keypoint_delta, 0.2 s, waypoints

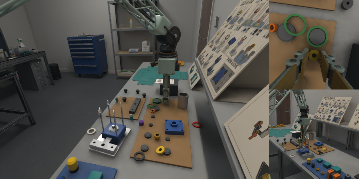R 155 414 757, 0 100 0, 26 0 97, 30. Camera 1248, -2 42 91, 100 5 0

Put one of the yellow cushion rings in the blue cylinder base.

R500492500502501508498501492
